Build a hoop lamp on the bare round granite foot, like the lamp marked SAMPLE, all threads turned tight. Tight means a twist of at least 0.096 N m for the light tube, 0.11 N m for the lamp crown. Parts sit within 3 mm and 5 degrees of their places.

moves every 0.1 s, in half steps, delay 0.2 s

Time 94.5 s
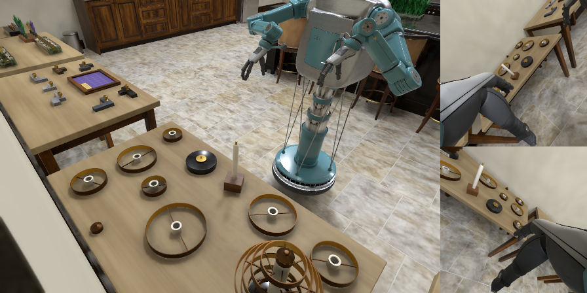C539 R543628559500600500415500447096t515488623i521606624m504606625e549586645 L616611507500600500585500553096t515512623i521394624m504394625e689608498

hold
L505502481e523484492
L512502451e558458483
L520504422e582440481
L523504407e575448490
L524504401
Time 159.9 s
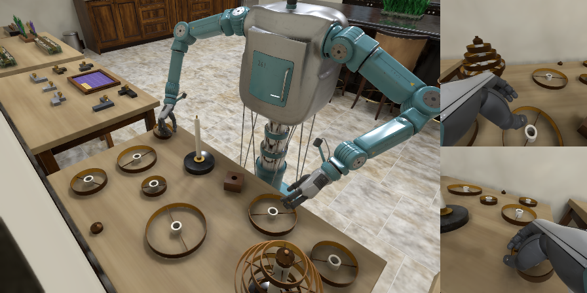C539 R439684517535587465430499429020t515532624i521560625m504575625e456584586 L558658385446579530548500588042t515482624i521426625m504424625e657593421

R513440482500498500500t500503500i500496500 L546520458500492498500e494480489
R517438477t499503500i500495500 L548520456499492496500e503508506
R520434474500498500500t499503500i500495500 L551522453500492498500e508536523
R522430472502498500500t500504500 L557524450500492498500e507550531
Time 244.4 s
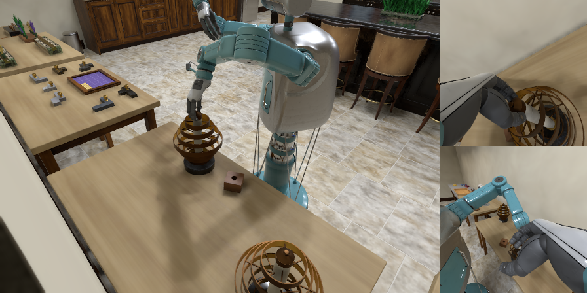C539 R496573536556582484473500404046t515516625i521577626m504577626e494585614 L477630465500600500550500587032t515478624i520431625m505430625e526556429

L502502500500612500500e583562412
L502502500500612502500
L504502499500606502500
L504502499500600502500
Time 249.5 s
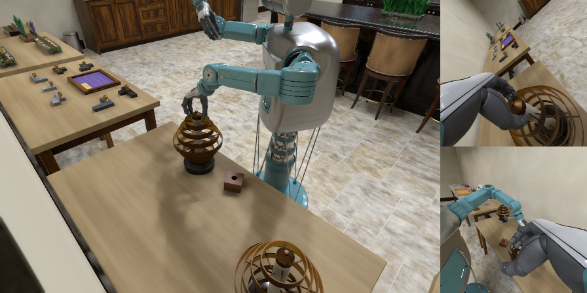C539 R496573536556582484473500404046t515516625i521577626m504577626e494585614 L478631465500600500588499452045t515483624i522423625m504423625e553573406

L496498499500400502500
L496498501500396500500
L498500500500394500500
L498502498500394500500e413468565
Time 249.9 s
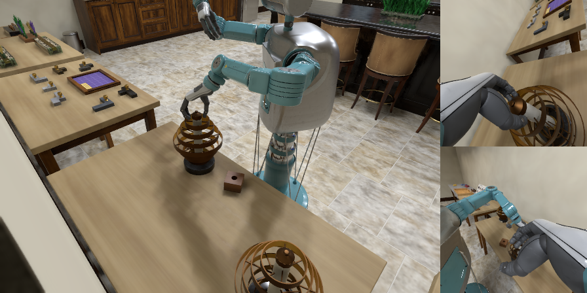C539 R496573536556582484473500404046t515516625i521577626m504577626e494585614 L478631465500600500596500527045t515483624i522423625m504423625e542573411

L500500498498396500500e419462574
L500500498498396498500
L500500500500394498500e439472573
L502500500500394500500e451466573
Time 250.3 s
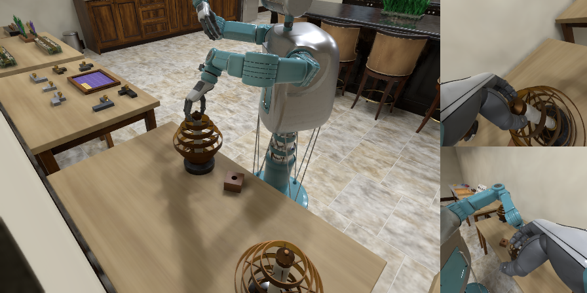C539 R496573536556582484473500404046t515516625i521577626m504577626e494585614 L478631465500600500559500581045t515483624i522423625m504423625e529567421

L502498500498396500500e461468569
L502500500500396500500e469476560
L500500500500418500500
L500500500500460500500
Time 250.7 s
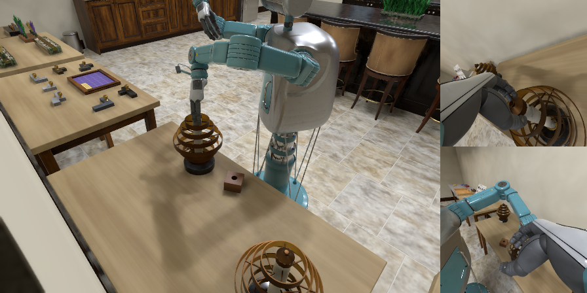C539 R496573536556582484473500404046t515516625i521577626m504577626e494585614 L478631465500600500476500597045t515483624i522423625m504423625e517561439

hold
L500500500500500500500
hold
Lt500497500i500503500m500503500
Lt500495500i500505500m500505500
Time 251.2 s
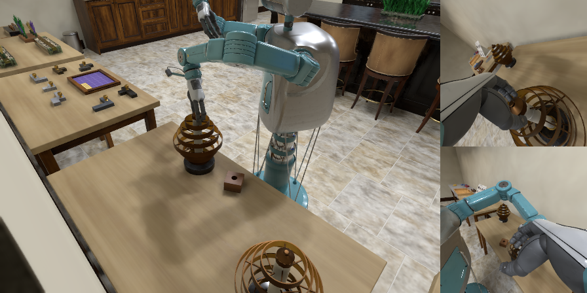C539 R496573536556582484473500404046t515516625i521577626m504577626e494585614 L478631465500600500459500591045t515483624i522423625m504423625e515561441

L500500498500502500500i500505500
Lt500495500i500505500m500505500
Lt500501500i500505500m500505500
Li500505500m500505500
